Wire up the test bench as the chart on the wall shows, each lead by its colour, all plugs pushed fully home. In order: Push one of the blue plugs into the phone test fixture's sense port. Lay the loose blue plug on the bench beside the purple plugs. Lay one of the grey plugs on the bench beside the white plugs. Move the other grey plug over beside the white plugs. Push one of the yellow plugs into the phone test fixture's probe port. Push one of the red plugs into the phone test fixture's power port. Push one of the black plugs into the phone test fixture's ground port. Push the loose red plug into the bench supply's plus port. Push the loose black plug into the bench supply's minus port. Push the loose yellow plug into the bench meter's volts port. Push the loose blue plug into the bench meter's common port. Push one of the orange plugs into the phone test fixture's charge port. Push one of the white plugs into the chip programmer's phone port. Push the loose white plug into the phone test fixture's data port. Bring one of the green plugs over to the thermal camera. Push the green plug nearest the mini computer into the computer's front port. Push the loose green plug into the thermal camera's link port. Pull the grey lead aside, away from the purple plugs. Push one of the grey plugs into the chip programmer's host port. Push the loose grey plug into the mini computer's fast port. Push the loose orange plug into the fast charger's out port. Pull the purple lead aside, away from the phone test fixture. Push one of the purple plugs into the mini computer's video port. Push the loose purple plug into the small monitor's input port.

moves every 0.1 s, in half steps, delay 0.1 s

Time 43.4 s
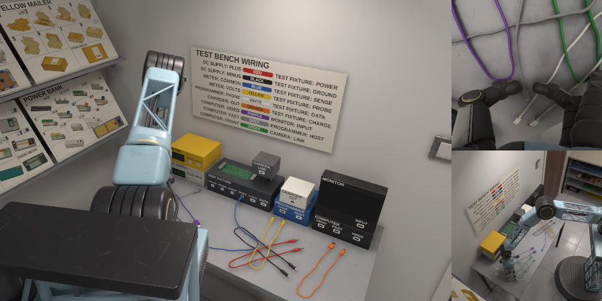C531 R425742560493600498405492469022t500476658i530624658m500521660r470618663e457583494

Rt500500499r500508493
Rr500505496
Rt500501500r500503497
R500500498r500501499
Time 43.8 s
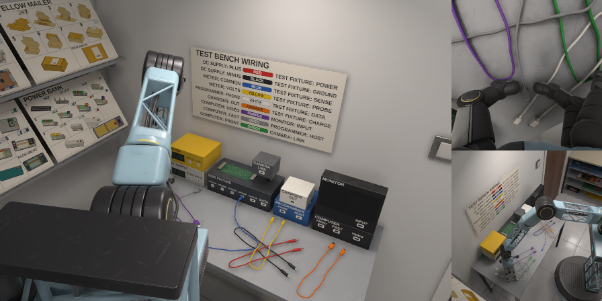C531 R425742560493600498405492469022t500476658i530624657m500522660r470624657e457583494

hold
R498498498
R498498498
R498494496
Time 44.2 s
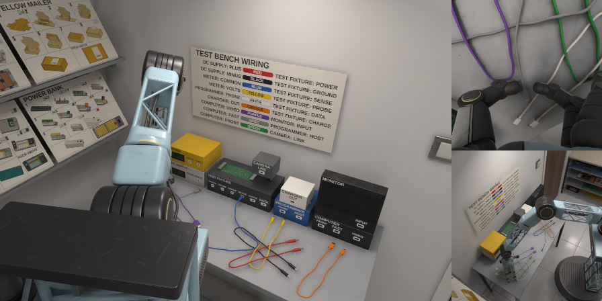C531 R425742559493600498405492469022t500476658i530624657m500522660r470625657e457582494

R498486496
R498460498
R500434498
R512408498500508500500
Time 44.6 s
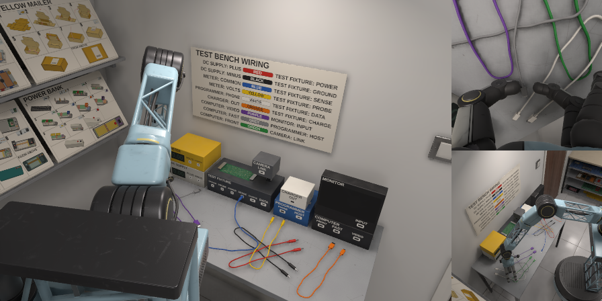C531 R425733559493600498405493469022t500476658i530624657m500522660r470625657e457576492

R528400495500518500500
R560424494500538500500
R590462488498556498500
R608490487498566498500
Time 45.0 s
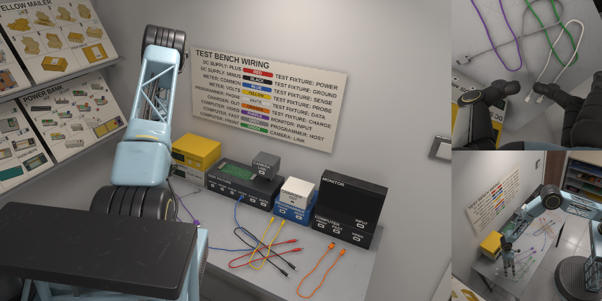C531 R438720557494600500400494499022t500476658i530625657m500522660r470625657e462562486

R610498489498568498500
R610502487498568498500
R604506491500564498500
R584518502500548498500e516508502
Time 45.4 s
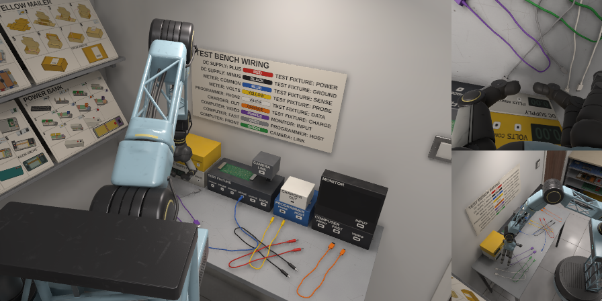C531 R458720556495600502409494540022t500476658i530625657m500522660r470625657e468558485

R560530512500530500500e512528512
R534536517500514500500e506536516
R518528516e504530514
R506516510e500518508
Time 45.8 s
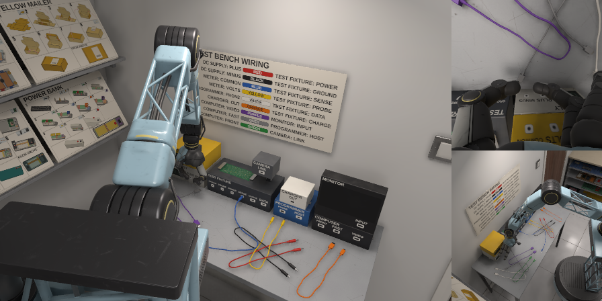C531 R466727558495600503415495553022t500476658i530625657m500522660r470625657e470564487

Re500506502
hold
hold
hold
hold
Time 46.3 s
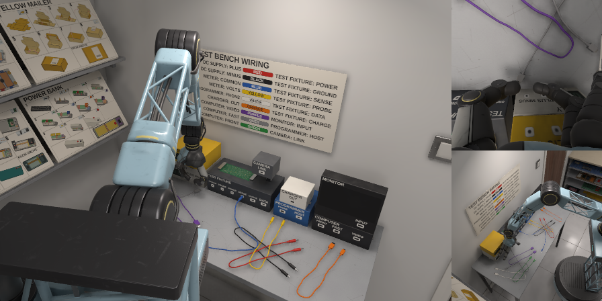C531 R466727559496600503415495553022t500476658i530625657m500522660r470625657e470565487

hold
R498524496
R498548494
R498568492
R498564496
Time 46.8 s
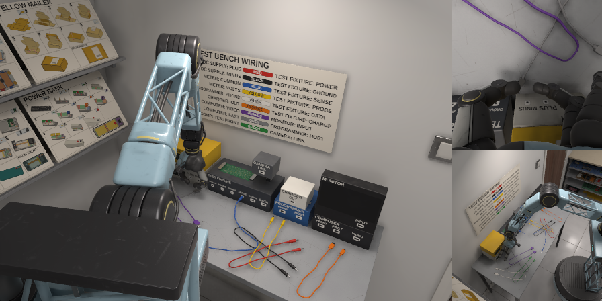C531 R466737558495600502415495553022t500476658i530625657m500522660r470625657e470571490

R498550496
R498530498500500500500
R500516500
R500510500
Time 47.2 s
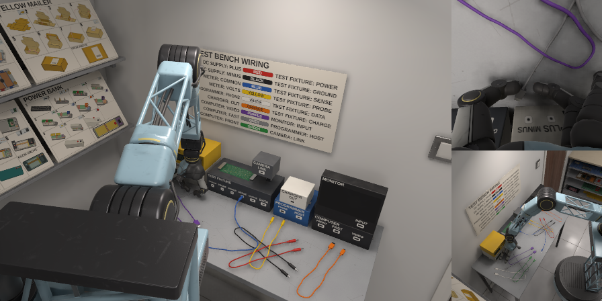C531 R466743557496600502415495553022t500477657i530625657m500522660r470625657e470577492

R500506500
R500506500
R500506500500500500500
hold
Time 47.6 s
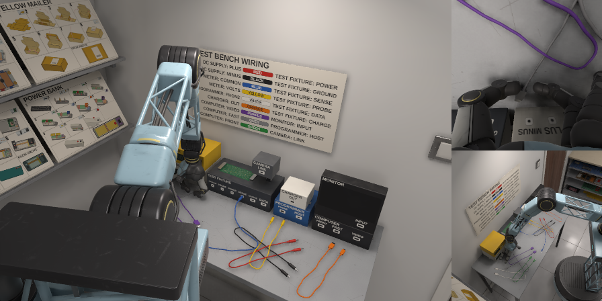C531 R466743557496600502415495553021t500477657i530625657m500522660r470625657e470577492

Rt500499502
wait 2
R502504502t500502502m500496500
R504502504t500503501m500495500
Rt500504501m500495500
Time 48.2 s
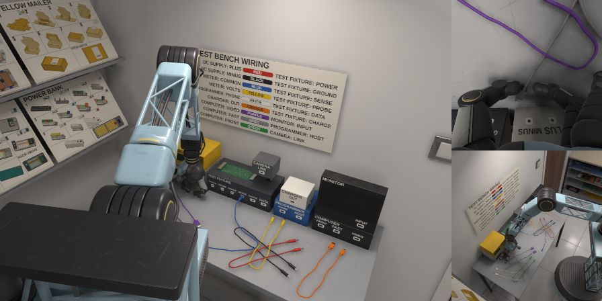C531 R466743558496600502415496553017t500479657i530625657m500519660r470625657e470577492

Rt500503501m500495500
Rt500503501m500495500
Rt500503501m500495500
Rt500503501m500495500
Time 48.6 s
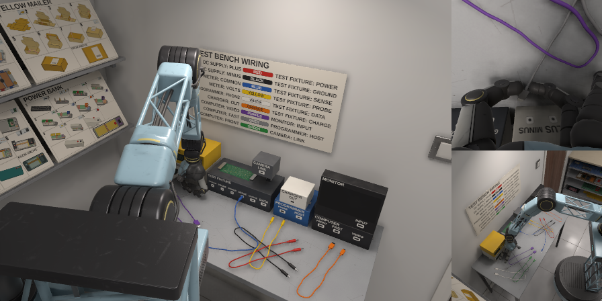C531 R467743558496600502415495553008t500482658i530625657m500513661r470625657e470577492

Rt500499500m500494499
Rt500500499m500497499r500499501
R498504500t500503499i500496503m500495497r500497503
Ri500493506r500494505
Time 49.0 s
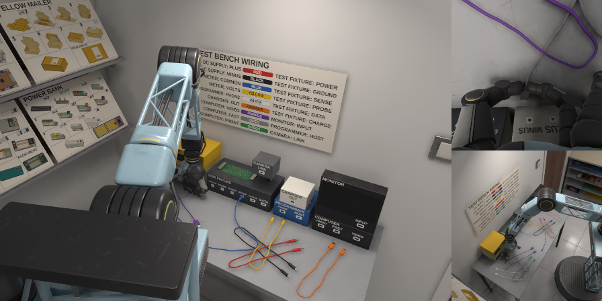C531 R467743558496600502415495553004t500483657i530624658m500509660r470624657e470577492

Ri500492506m500496498r500493506
Ri500493505r500494505
R500500500t500502500i500492506r500494505
R500494500m500497499
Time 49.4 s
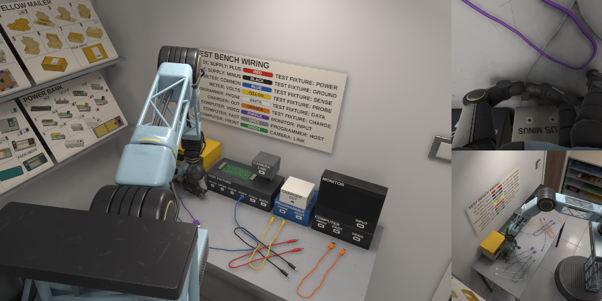C531 R466743558496600502415495553000t500485657i530614665m500507659r470616664e470577492

R500486500i500495504r500498502
R500474500t500503499i500492505m500496498r500498501
R500468498t500502500m500498500
R500466500i500496502
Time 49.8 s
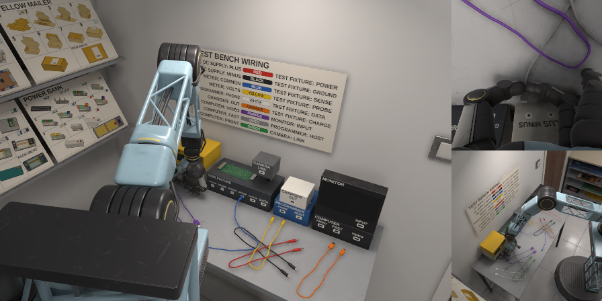C531 R466738558496600503415495553000t500486657i530606670m500507659r470609669e470574491

R500468500r500504497
R500474500t500502499i500501499m500497498
R500480500
Rr500505496
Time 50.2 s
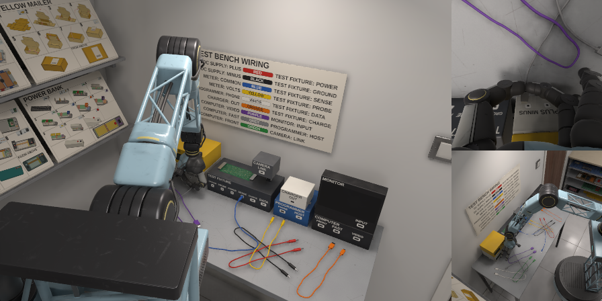C531 R466733558496600503415495553000t500486657i530606670m500507659r470610669e470569489

R500496500i500501500m500497499
hold
hold
R484506506502492504500
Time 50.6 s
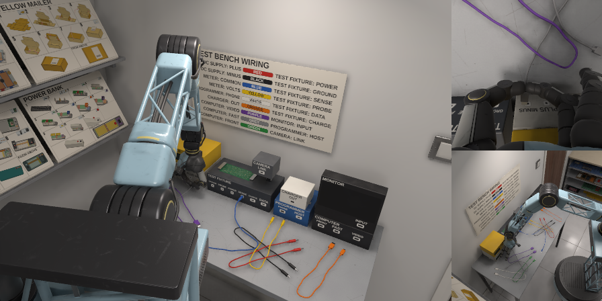C531 R466733558496600503415495553000t500486657i530607670m500506660r470609669e470569489

R466514513504484508500
R447522521506474512500
R435522526506468512500
R429518534506464510500t500503499i500499501m500496498
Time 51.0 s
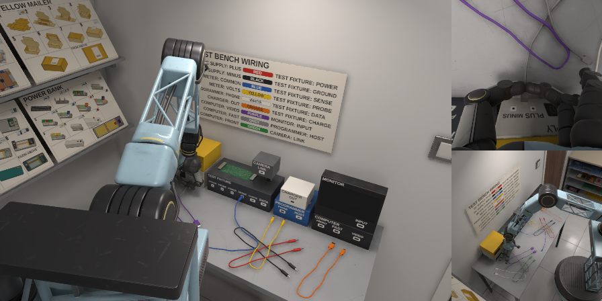C531 R455737563487599504407487535000t500486657i530607670m500506660r470609669e474574491

R427510540504462506500i500497502r500503497
R427506542502466502500i500495503m500495497r500502499
R429504540500472502500t500504498i500495503m500494496r500501499
R437510534500482500500t500505498i500495503m500493496r500501499
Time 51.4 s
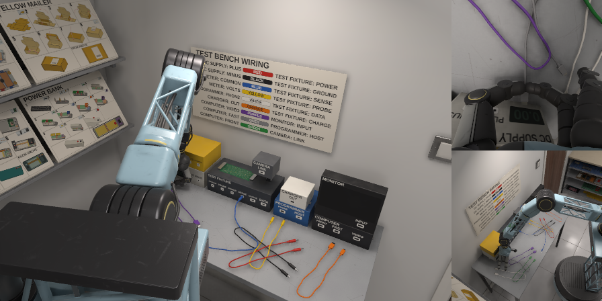C531 R440738571485599501402485513000t500487658i530602673m500507660r470607671e470583494

R451516527502490500500i500496502
R472520515t500504498r500502499
R490516506t500503499m500496498r500504497
R502510500t500502499i500501499r500507495
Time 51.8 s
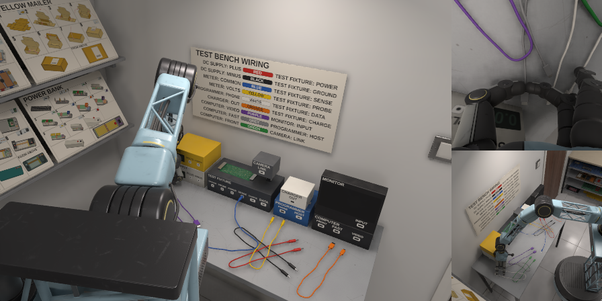C531 R435742574485599502402485510000t500487658i530599675m500507660r470605672e466589495

Ri500504498r500507495
Rt500503498m500495497
Ri500501499m500494497r500505497
Rt500502499i500500499m500496498r500505497
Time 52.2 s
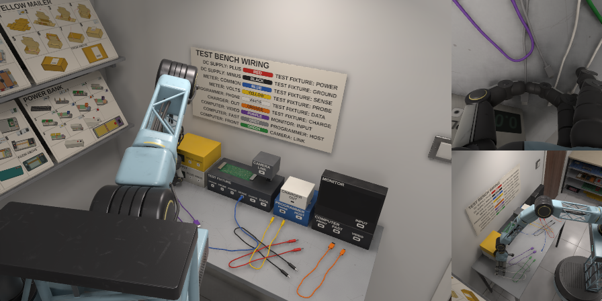C531 R435742574485599502402485510000t500487658i530602673m500507660r470608670e466589495

Ri500502499r500505496
Rt500499499i500508496m500501499r500505496
Rt500494500i500516490m500509500r500510492
R498500498t500490500i500516489m500514500
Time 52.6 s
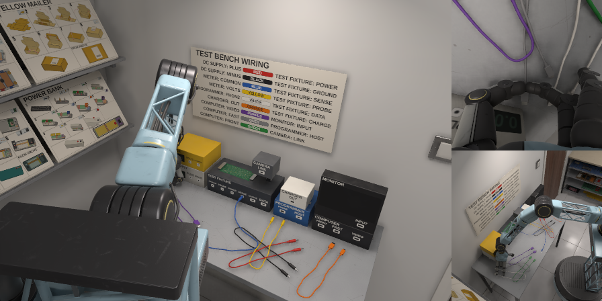C531 R435742574485599502402485510000t500486658i530609669m500509660r470611668e466589495

Ri500514489m500513500r500509493
Ri500509492m500508500r500506495
Rt500496501r500505496
Rt500497501r500505496
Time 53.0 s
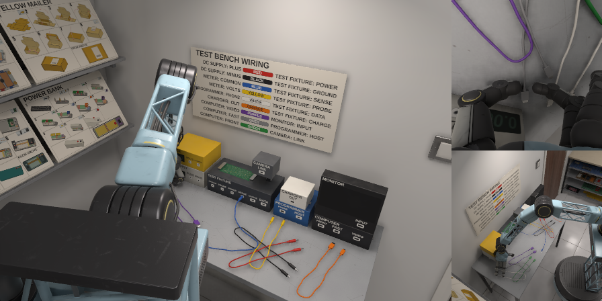C531 R435742573485599502402485510020t500478657i530623658m500521660r470617663e466589495

Rt500497501r500505496
Rr500505495
Rr500504496
Rt500498501r500504496
R500500498
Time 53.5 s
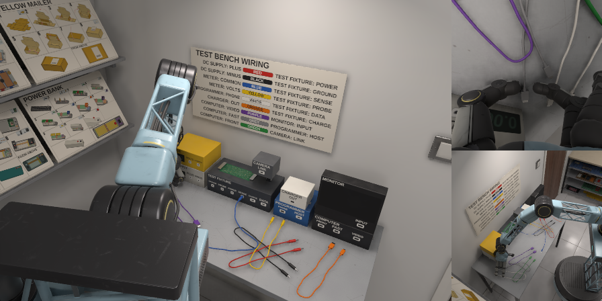C531 R435742573485599502402485510022t500476658i530624657m500521660r470621661e466589495

hold
R498498496
R498494496
R496486494r500505496
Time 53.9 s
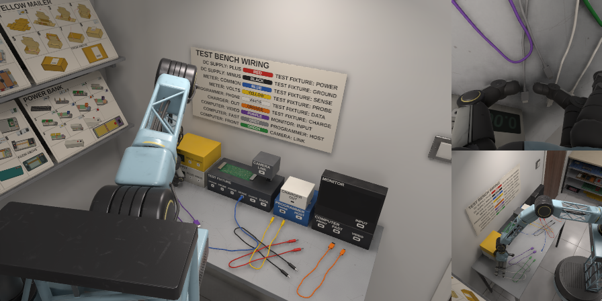C531 R434742573485599502402485510023t500475658i530624657m500521660r470621660e466588495

R494460492t500501500
R494432486
R505404474r500501499e505408474
R525398459500502500500e513394464
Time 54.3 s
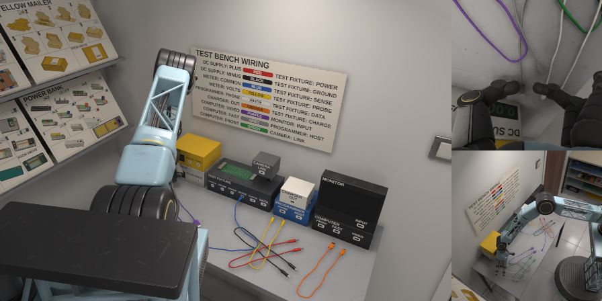C531 R434730570485599502402485510022t500476658i530624657m500521660r470625656e466576492

R565426448500506498500
R604468441500510498500
R624494439500510498500
R628500439502510498500
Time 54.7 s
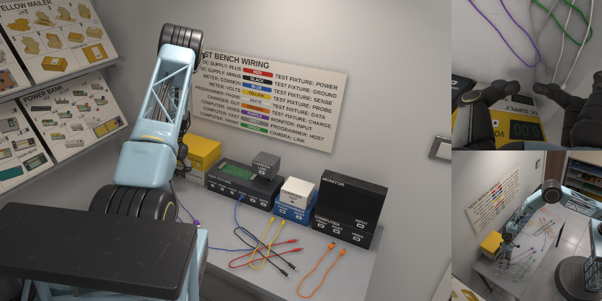C531 R455720557487599505402486516022t500476658i530624657m500521660r470625656e476560485

R626500437502510496500
R626500437502510496500
R626500439502510496500
R626500439502510498500
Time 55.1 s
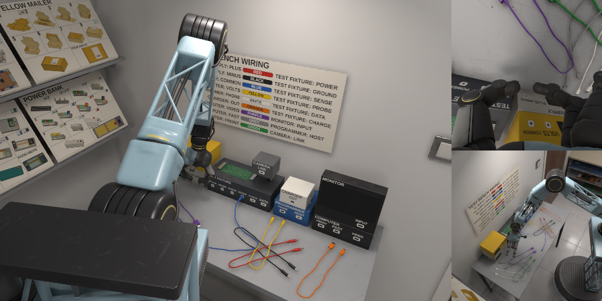C531 R481720545489599508403488523022t500476658i530624657m500521660r470625656e491553478

R624500437502510498500
R626500437502510496500
R626500439502508496500
R624500439502510496500
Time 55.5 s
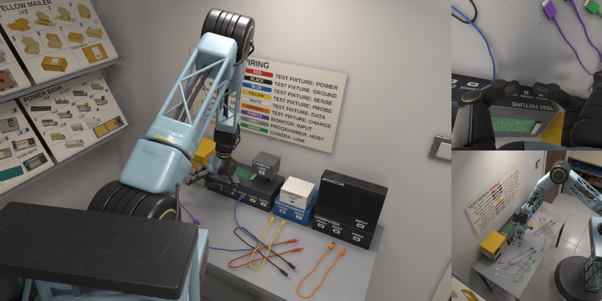C531 R503720534491599511405489528022t500476658i530624657m500521660r470625656e507550470

R624500439502510496500
R624500437502510496500e563490456
R624500437502510496500
R624500439502510496500
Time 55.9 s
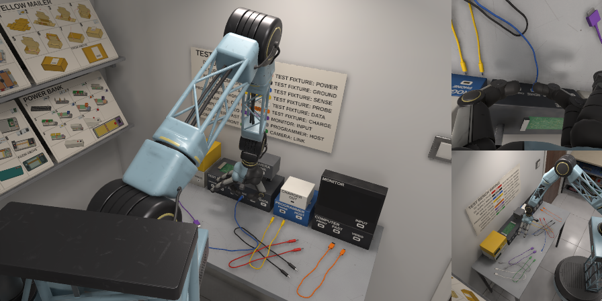C531 R532720520495599513407491535022t500476658i530624657m500521660r470625656e522548460

R624500439502510496500
R622502439502508496500
R605514449502508496500
R581528460502506496500
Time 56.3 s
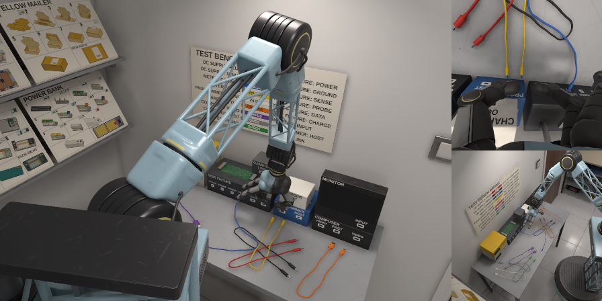C531 R555722509498599515409492541022t500476658i530624657m500521660r470625656e536549449

R545536479
R516534492
R500520500
hold
